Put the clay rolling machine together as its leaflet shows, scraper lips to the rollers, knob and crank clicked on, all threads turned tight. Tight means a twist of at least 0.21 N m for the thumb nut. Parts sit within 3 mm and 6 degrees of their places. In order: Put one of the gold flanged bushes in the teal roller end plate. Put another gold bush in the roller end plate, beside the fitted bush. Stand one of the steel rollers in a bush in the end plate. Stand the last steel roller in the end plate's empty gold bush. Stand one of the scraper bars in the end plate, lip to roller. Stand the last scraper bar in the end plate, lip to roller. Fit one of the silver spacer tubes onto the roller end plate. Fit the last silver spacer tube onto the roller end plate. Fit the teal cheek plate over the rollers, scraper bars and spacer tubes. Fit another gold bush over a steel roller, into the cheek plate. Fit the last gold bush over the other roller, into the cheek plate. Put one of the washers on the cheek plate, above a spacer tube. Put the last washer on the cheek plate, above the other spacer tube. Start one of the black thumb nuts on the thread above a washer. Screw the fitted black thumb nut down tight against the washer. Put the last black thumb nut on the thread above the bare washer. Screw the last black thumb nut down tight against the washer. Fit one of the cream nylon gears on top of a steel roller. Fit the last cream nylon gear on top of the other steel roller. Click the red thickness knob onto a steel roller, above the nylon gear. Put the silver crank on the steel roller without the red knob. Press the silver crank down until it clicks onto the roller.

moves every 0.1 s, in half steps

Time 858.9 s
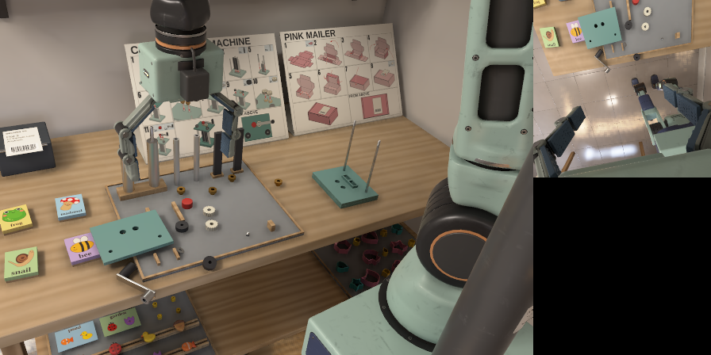C534 R476597400500600500584499554138e553497367

hold
B505502496
B517505487
B530509477
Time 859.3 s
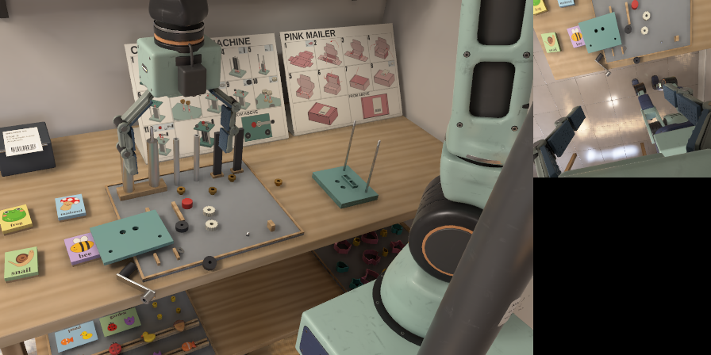C534 R474597405500600501586499552138e551497369

B535510474
B529509479
B514504489
hold
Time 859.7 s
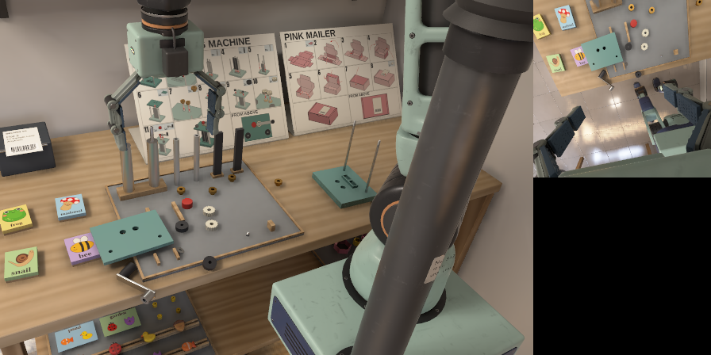C534 R469597418501600500588499547138e542497379

hold
hold
hold
hold
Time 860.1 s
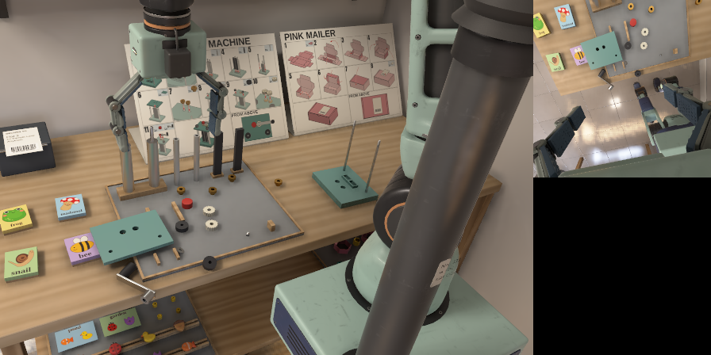C534 R469597417501600500588499547138e543497378

hold
R498496515500496500460
R496496531500492500460
R494514555500488500460
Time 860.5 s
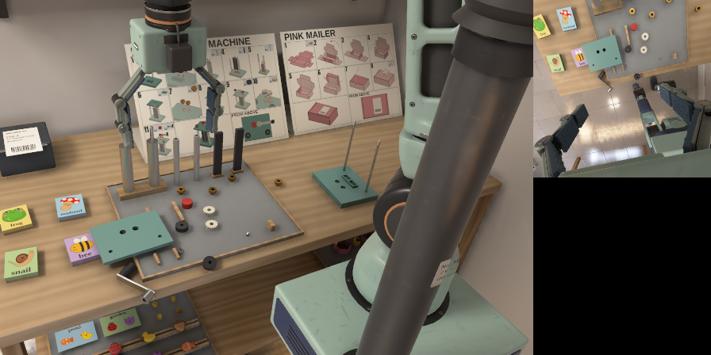C534 R469597421500600500586499551123e542497379

R492538573500484500460
R490554583500482500460
R493562583500480500460
R494566582501480501460
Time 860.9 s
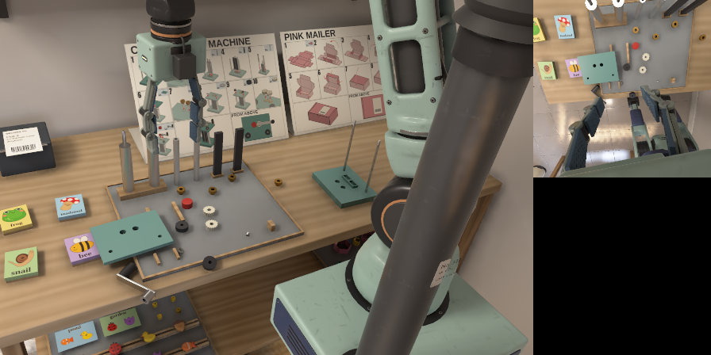C534 R467609439501600499578499563066e532501389

R493568580501480501463
R493568578501480501500
R492572576503480500500
R492574573503480500500
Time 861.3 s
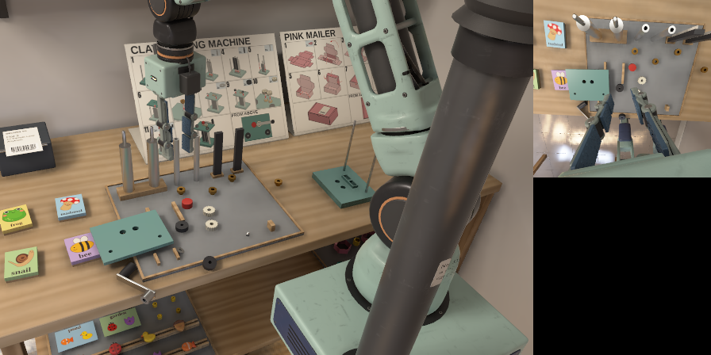C534 R466624456502600499568499574036e522509402

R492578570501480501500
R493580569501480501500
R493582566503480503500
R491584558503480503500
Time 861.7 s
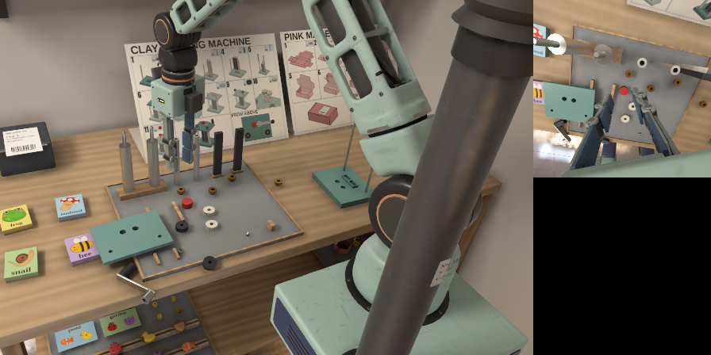C534 R465642470501600499556500583036e515520416

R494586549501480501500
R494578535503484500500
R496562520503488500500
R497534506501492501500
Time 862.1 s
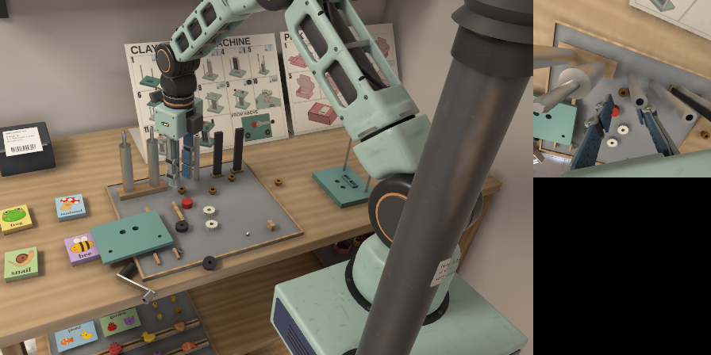C534 R464658477502600500546500589036e510532425

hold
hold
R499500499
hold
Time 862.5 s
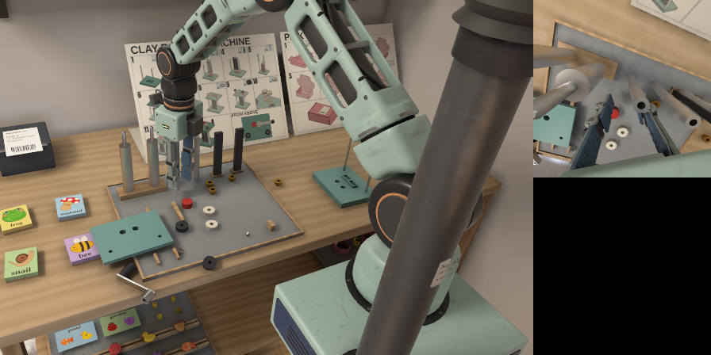C534 R464658477501600500545500589036e510533426

R500500500
hold
hold
R500470500
R500438500
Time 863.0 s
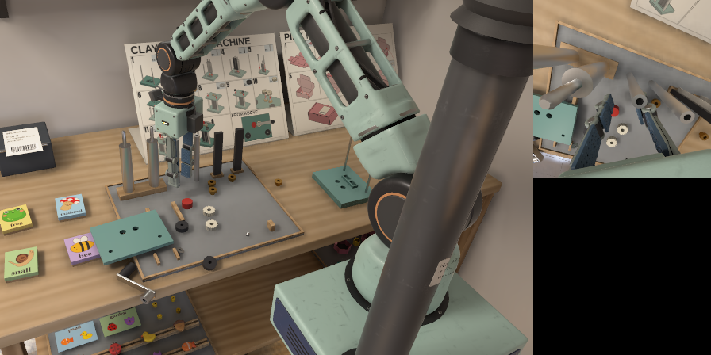C534 R464654477501600500545499589036e511531425

R500410497
R500400494
R502406496500502500500
R507426502500510500500
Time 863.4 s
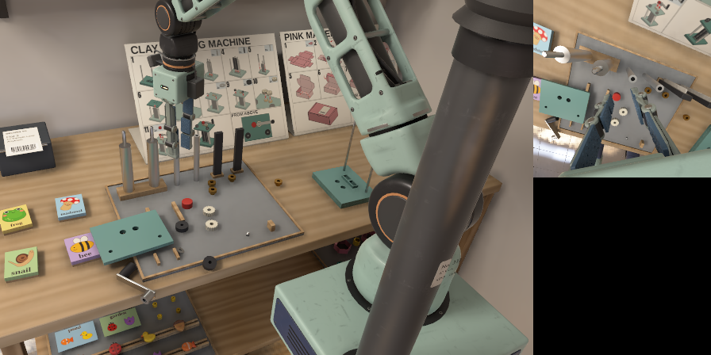C534 R464634476500600501547499588036e516522419

R532454520499528499500
R561476536499546499500
R576502547500558500500
R575522545499558501500
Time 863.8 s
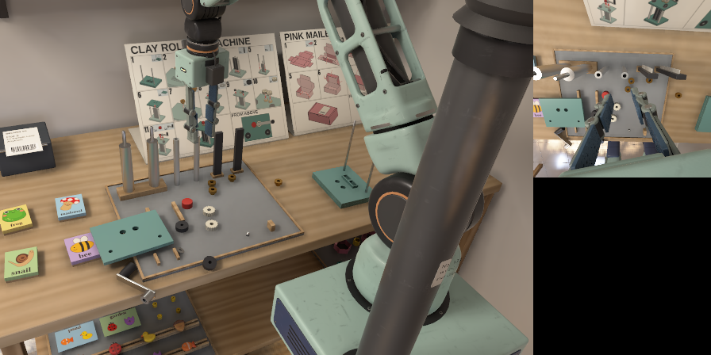C534 R477630484500600501575499566036e521519418

R550546530499542499500
R521564514500522500500
R503586500501508499500
R500598497
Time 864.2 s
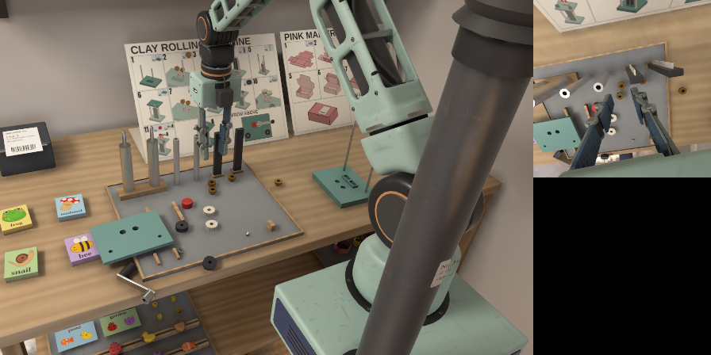C534 R482646486501600500584499554036e519524424

R497592497500500500500
R497572497
R500538500
hold
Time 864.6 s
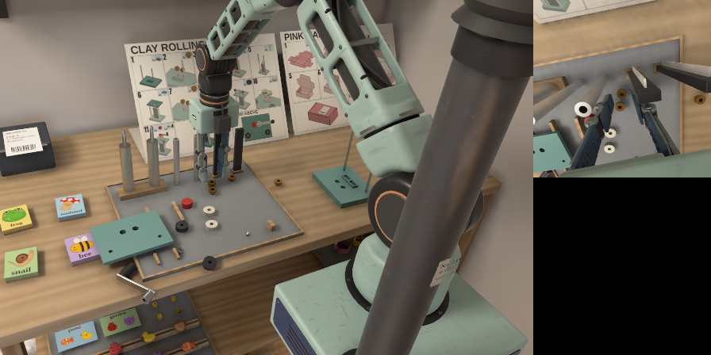C534 R481658486501600500584499554036e516531429

hold
hold
hold
R499510499
R499520499
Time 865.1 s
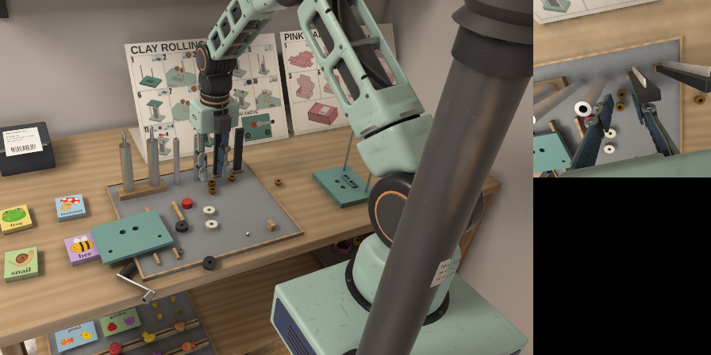C534 R481659486501600500584499554036e516531429

R500524500
R500522500
R500512500
hold
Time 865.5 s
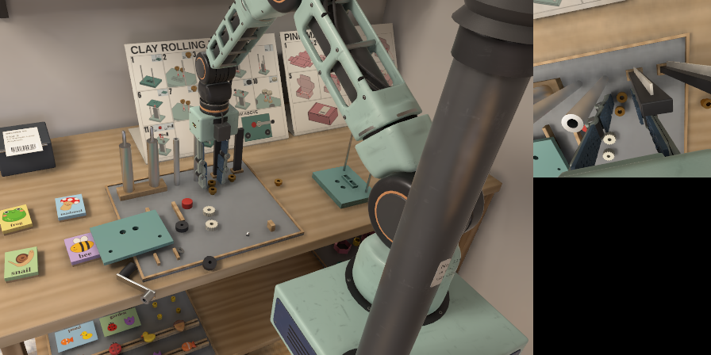C534 R481663486501600500584499554036e515533430

hold
R500500500500500500464
hold
hold
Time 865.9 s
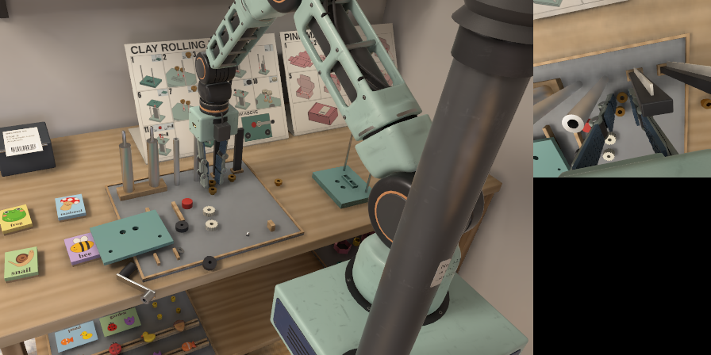C534 R481663486501600500584499554020e515533430

hold
hold
hold
hold
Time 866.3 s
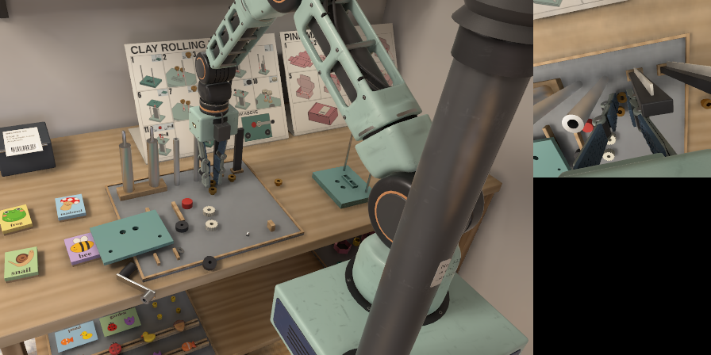C534 R481663486501600500584499554018e515533430

hold
R507478499501492499500
R518456499501484499500
R551448502501470499500
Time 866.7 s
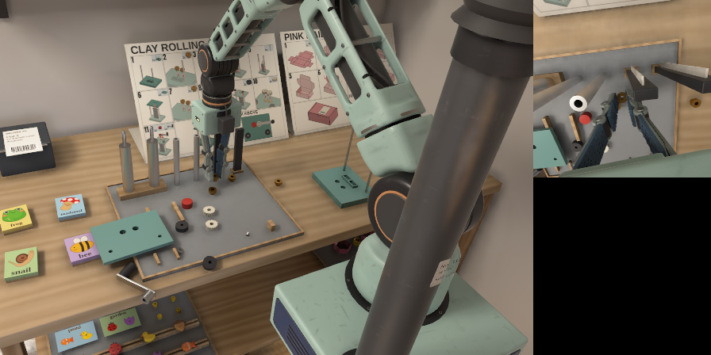C534 R484657486501600501579498561018e517530428

R585458503502458496500
R603466505503450497500
R609474505503448497500
R610480507504448496500
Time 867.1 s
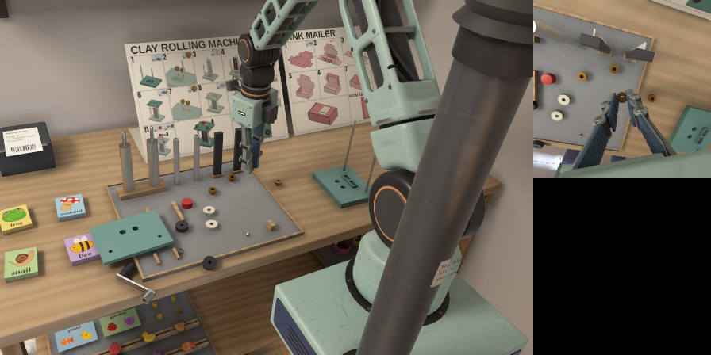C534 R507650487502600505551495586018e531520426

R610486510504448496500
R610488510503448497500
R610492510503450497500
R610494510504448496500
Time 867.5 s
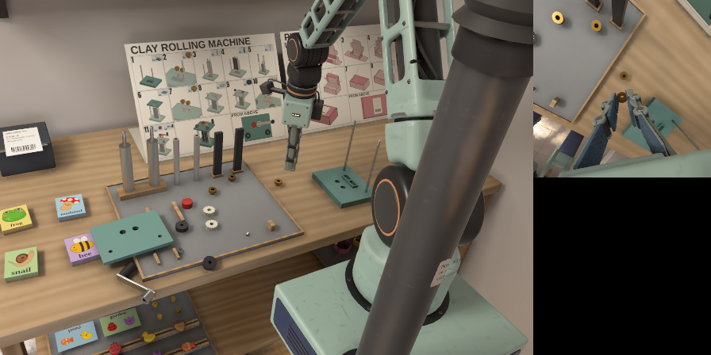C534 R531648489501600508514492599018e547515425

R607498510504448499500
R604502510504448499500
R603508511506450500500
R596516509506452500500
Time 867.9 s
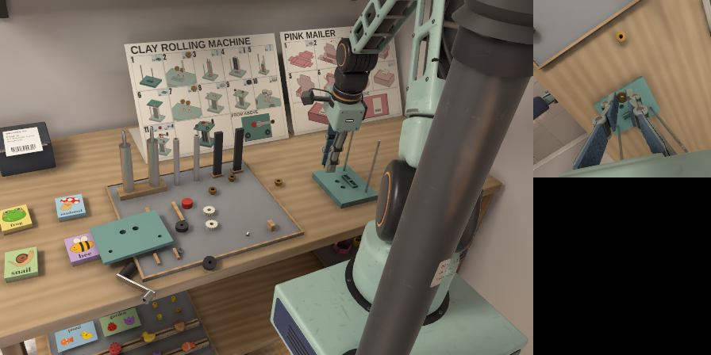C534 R551649491498599511480489597018e564514424

R583524507504456502500
R552536503503468500500
R525542501501482499500
R506528500501492499500
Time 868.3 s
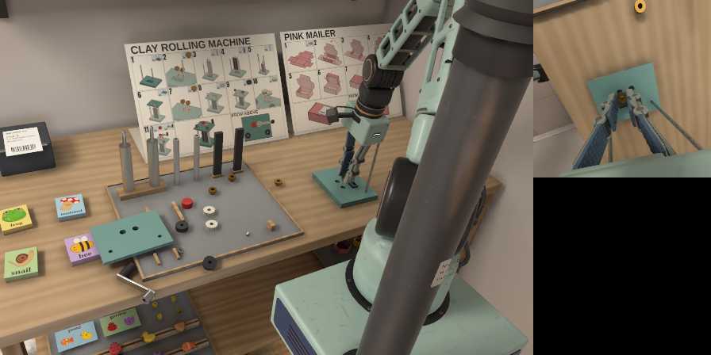C534 R563657491495599512457487589018e575518427

hold
hold
hold
hold
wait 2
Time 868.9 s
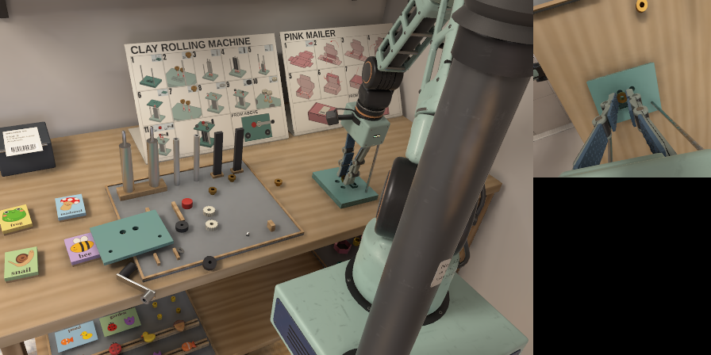C534 R563657491495599512457486589018e576518428

R500512500
R499522499
R499520499
R500512497
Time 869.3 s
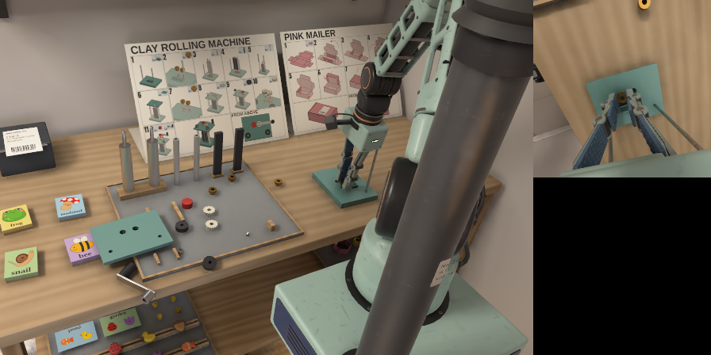C534 R563660491495599512457487589018e576520430

hold
R503502497499500501500
R501502499493500498500
R499502501486500494500
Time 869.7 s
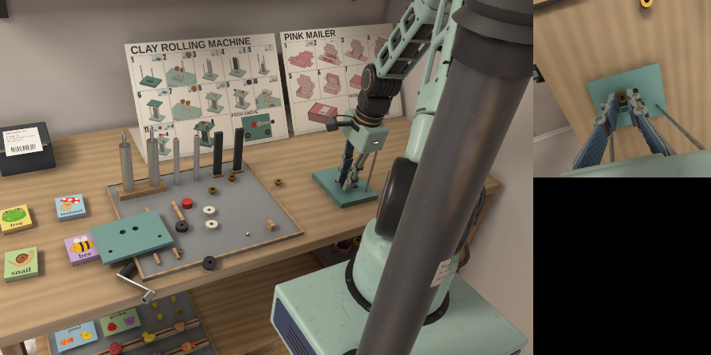C534 R563661491495599510457488589018e576521431

R498504504483500491500
R498504504485500492500
R497504503
R499506501497500497500
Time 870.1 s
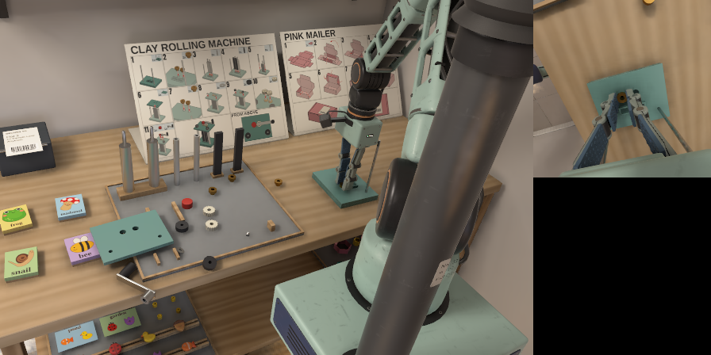C534 R563662492500600500456500590018e572524435

hold
R500502500500500500500
hold
R500500500
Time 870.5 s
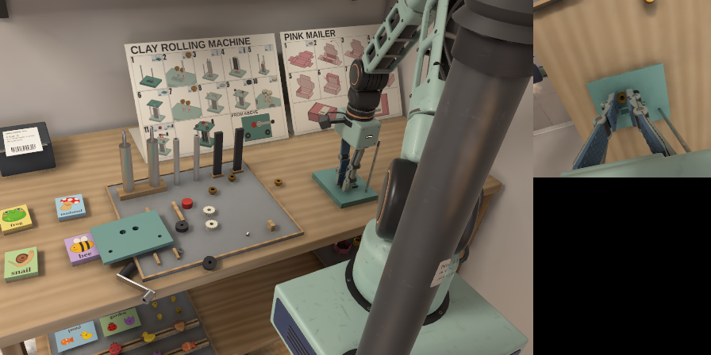C534 R563662492500600500456500590018e572525435

R500500500500500500510
R500500500500500500508
hold
hold
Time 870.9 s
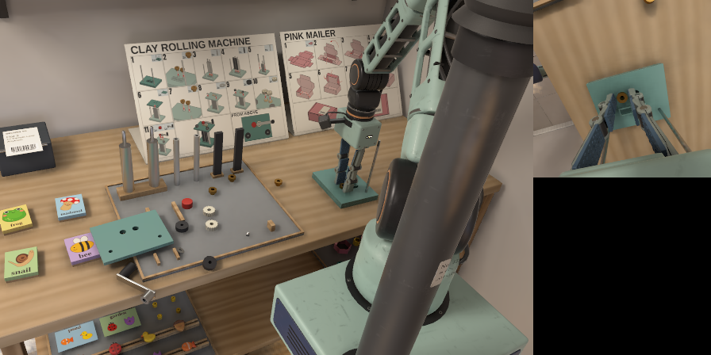C534 R563662492500600500456500590026e572525435

hold
hold
R493478501500500500510
R480456502
R449452504500502500500
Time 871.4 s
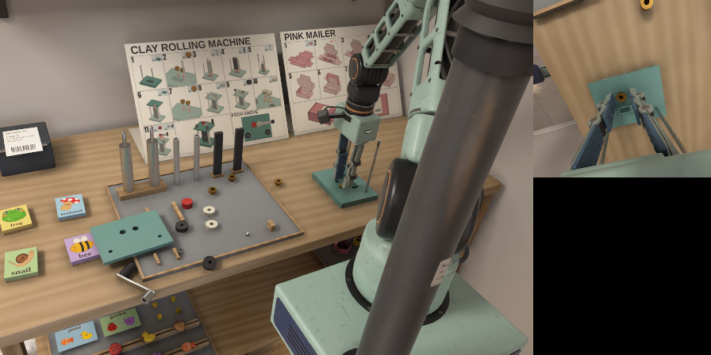C534 R561658492500600500456500590035e571522433

R416464504500504500500
R396480506
R391492506500504500500
R391506506
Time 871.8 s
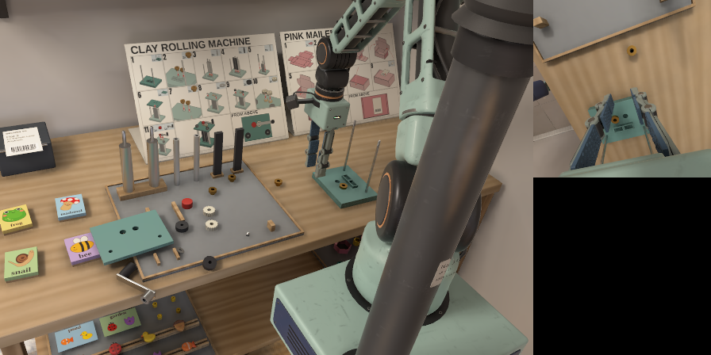C534 R541653493501600500459500591036e560521433

R395520507500504500500
R421534506
R450538502499502501500
R477526502
